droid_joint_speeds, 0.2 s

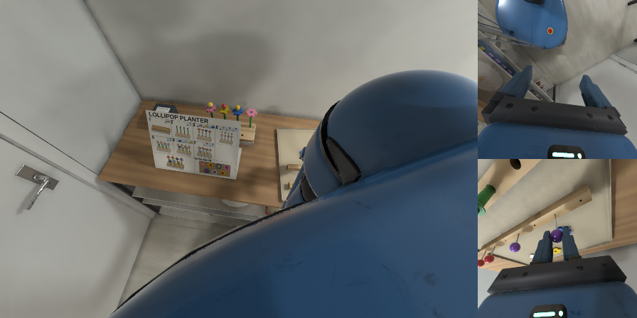R joints 64 -9 114 2 -82 -6, 253 -557 96, 20 -33 -92, 85 52 0, 23. L joints -1 -52 143 0 -92 0, 137 215 113, 0 0 -100, 0 100 0, 94. Torso joints 755. Base. Camera 84 -38 864, 41 -29 -87, -58 -82 0

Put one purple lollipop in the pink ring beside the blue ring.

[-0.13, 0.08, 0.27, -0.05, -0.35, 0.14, 1.00, -0.01, 0.00, 0.00, 0.00, 0.00, 0.01, 0.00, 0.000, 0.000, 0.000, 0.00]
